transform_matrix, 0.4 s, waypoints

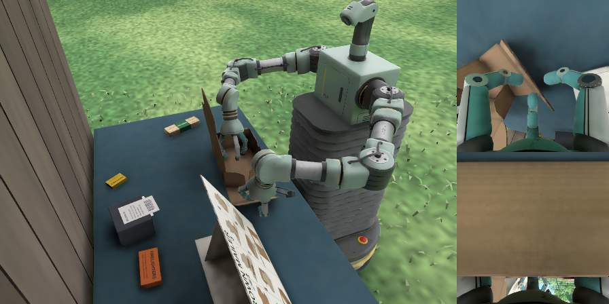R 524 -5 24, 4 40 -91, -82 53 20, 68, tips 0 -41 144, 36 22 144, -37 21 145. L 548 290 47, -3 -35 -94, 8 93 -35, 36, tips 0 28 132, 22 -13 132, -22 -13 132. Base. Camera 866 1004 853, -24 -76 -61, -95 32 -3
right matrix: -0.568 -0.822 0.041 0.524 -0.743 0.533 0.404 -0.005 -0.354 0.199 -0.914 0.024; gripper: 0.068; thumb: 0.000 -0.041 0.144; index: 0.036 0.022 0.144; middle: -0.037 0.021 0.145
left matrix: -0.996 0.085 -0.033 0.548 0.091 0.931 -0.352 0.290 0.001 -0.354 -0.935 0.047; gripper: 0.036; thumb: 0.000 0.028 0.132; index: 0.022 -0.013 0.132; middle: -0.022 -0.013 0.132
base: 0.000 0.000 0.000

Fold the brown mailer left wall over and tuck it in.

right matrix: -0.569 -0.821 0.037 0.523 -0.743 0.533 0.405 -0.004 -0.352 0.203 -0.913 0.019; gripper: 0.070; thumb: 0.000 -0.043 0.145; index: 0.037 0.021 0.145
left matrix: -0.996 0.086 -0.029 0.548 0.091 0.942 -0.322 0.277 -0.001 -0.323 -0.946 0.047; gripper: 0.026; thumb: 0.000 0.021 0.133; index: 0.017 -0.010 0.133; middle: -0.017 -0.010 0.133
